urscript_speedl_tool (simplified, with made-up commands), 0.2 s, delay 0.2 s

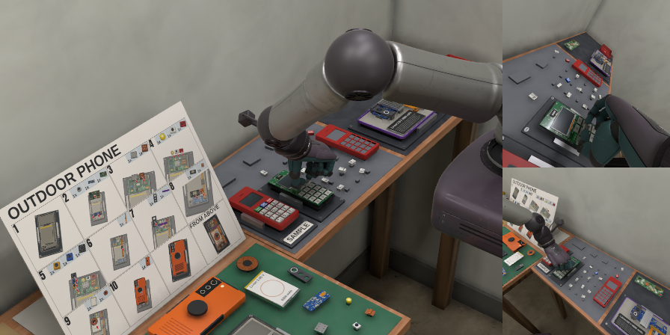R 91 1031 1384, 0 100 1, 64 0 77, 3, tips 18 33 106, 18 59 108, 6 44 64, -10 42 57, -22 41 52. Base. Camera 1071, -1 58 81, 100 2 0

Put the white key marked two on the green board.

speedl(in_tool([-0.001, 0.001, 0.002, 0.00, 0.00, 0.00]), a=5)
rq_move(255)
set_thumb([0.000, 0.000, 0.000])
set_index([0.000, 0.000, 0.000])
set_middle([0.000, 0.000, 0.000])
set_ring([0.000, 0.000, 0.000])
set_little([0.000, 0.000, 0.000])
set_base([0.000, 0.000, 0.00])
